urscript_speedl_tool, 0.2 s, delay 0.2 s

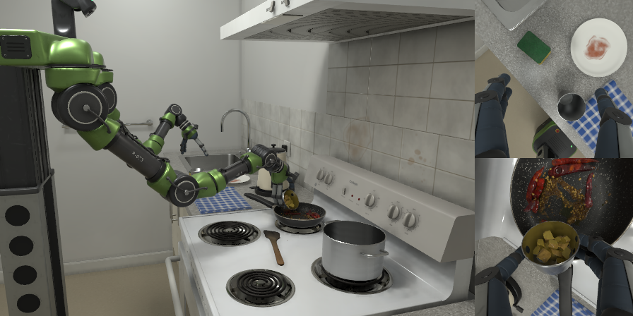R 194 465 1402, 26 95 17, -59 30 -75, 69, tips 0 -47 145, 12 41 146, -12 38 147. L -227 383 1938, 17 94 31, 87 0 -50, 126, tips 0 75 145, 12 -74 147, -12 -74 147. Camera 1467, 0 21 98, 100 0 0

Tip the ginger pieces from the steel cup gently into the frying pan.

speedl(in_tool([0.021, 0.007, 0.010, 0.04, -0.42, 0.13]), a=5) # right
rq_move(145) # right
set_thumb([0.000, 0.000, 0.000]) # right
set_index([0.000, 0.000, 0.000]) # right
set_middle([0.000, 0.000, 0.000]) # right
speedl(in_tool([0.000, 0.000, 0.000, 0.00, 0.00, 0.00]), a=5) # left
rq_move(0) # left
set_thumb([0.000, 0.000, 0.000]) # left
set_index([0.000, 0.000, 0.000]) # left
set_middle([0.000, 0.000, 0.000]) # left
